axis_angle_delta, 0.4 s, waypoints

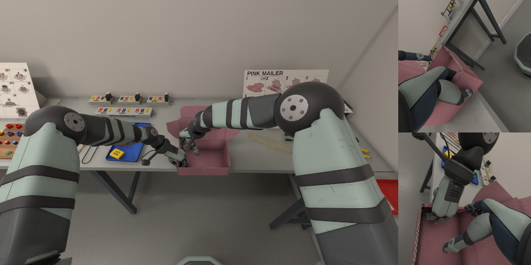R 548 42 907, -10 -10 -99, 70 70 -14, 81, tips 13 -10 103, 18 89 104, 3 89 106, -10 90 102. L 510 90 826, 0 0 -100, 8 100 0, 3, tips 13 -35 102, 19 -51 104, 4 -50 104, -10 -50 101. Base. Head 0 47. Camera 135 1 1446, 68 0 -73, 0 -100 0

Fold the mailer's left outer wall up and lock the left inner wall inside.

right position: -0.4 -0.2 -3.0; rotation: -0.07 0.11 0.99 0.5; thumb: 0.0 0.1 0.1; index: 0.0 0.0 0.0; middle: 0.0 0.0 0.0; ring: 0.0 0.0 0.0
left position: 0.0 0.1 -0.2; rotation: 0.80 0.49 0.34 0.2; gripper: 0.0; thumb: 0.5 -2.9 -1.7; index: -0.2 2.0 -1.0; middle: 0.0 1.0 -0.4; ring: 0.0 0.5 -0.2
base: 0.0 0.0 0.0
